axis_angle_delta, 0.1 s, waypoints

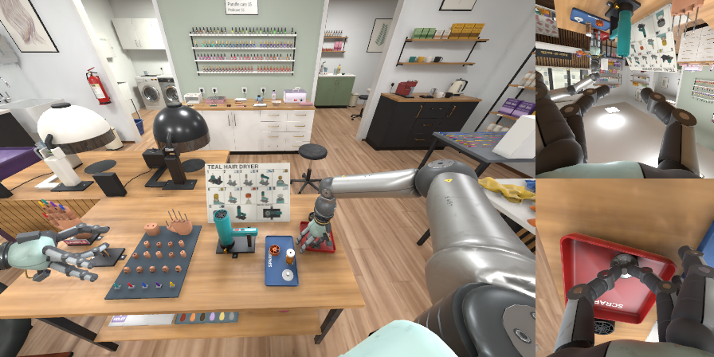R 479 -421 26, -1 0 -100, 18 98 -1, 6, tips 0 -13 144, 23 78 145, 0 10 146, -23 78 145. L 592 267 301, 16 -93 -34, 99 17 1, 43, tips 0 32 145, 23 -103 129, 0 -29 147, -23 -103 129. Base. Head -24 36. Camera 135 -35 728, 74 -32 -59, -40 -92 0

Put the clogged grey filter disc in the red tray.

right position: 0.0 0.0 0.0; rotation: -0.41 -0.54 0.73 0.6; gripper: 0.0; thumb: 0.0 0.3 -0.1; index: 0.0 0.0 0.0; middle: 0.0 -0.5 -0.2; ring: 0.0 0.0 0.0
left position: 0.0 0.0 0.0; rotation: -0.77 0.62 -0.16 0.1; gripper: 4.4; thumb: 0.0 0.0 0.0; index: 0.0 0.0 -0.1; middle: 0.0 0.0 0.0; ring: 0.0 0.0 -0.1
base: 0.0 0.0 0.0
head: 0.2 0.0
